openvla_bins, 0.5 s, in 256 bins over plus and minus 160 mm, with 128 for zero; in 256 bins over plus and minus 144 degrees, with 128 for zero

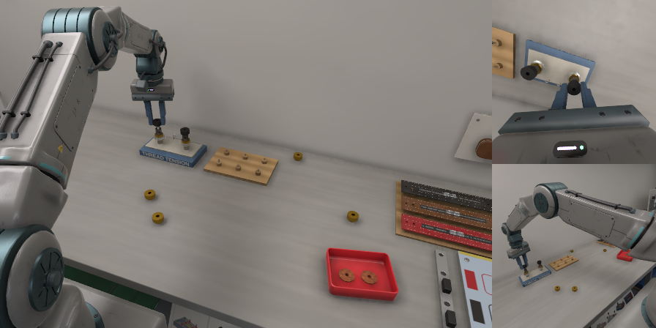R -263 -129 1041, -2 82 58, -100 1 -5, 24. Base. Camera 1435, 3 -81 -58

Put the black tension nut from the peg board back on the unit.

128 132 131 128 128 128 44 128 128 128
